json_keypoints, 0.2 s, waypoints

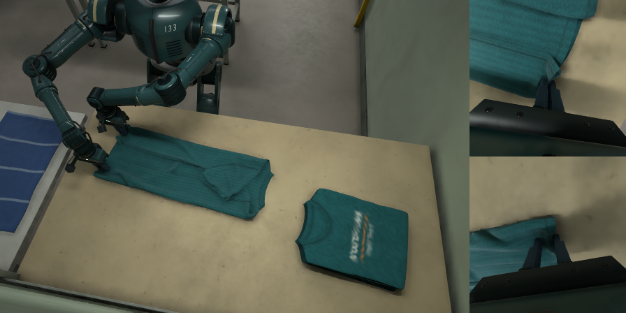R 526 -157 815, 1 13 -99, -8 -99 -13, 25. L 363 -133 829, 4 16 -99, -8 -98 -16, 4. Base. Camera 967 458 1934, -47 -9 -88, -20 98 1
{"right": {"points": [525.5, -172.8, 934.0, 528.2, -135.4, 817.9, 524.6, -179.6, 812.1]}, "left": {"points": [358.3, -151.8, 947.8, 362.5, -144.4, 827.5, 364.4, -121.1, 831.4]}, "base": [0.0, 0.0, 0.000]}

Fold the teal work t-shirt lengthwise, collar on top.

{"right": {"points": [525.9, -170.7, 931.8, 527.7, -137.2, 815.2, 524.8, -173.0, 810.5]}, "left": {"points": [358.7, -151.8, 947.9, 363.0, -142.4, 827.9, 364.6, -122.7, 831.1]}}
